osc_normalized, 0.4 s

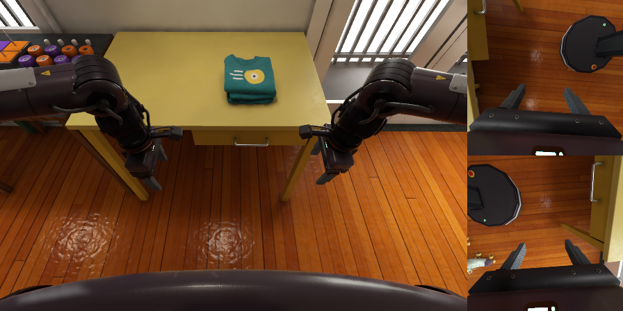R 441 -232 895, 8 7 -99, 100 0 8, 80. L 419 197 902, 0 -7 -100, -100 0 0, 80. Base. Head 0 56. Camera 126 0 1418, 55 0 -83, 0 -100 0

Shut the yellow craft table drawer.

done
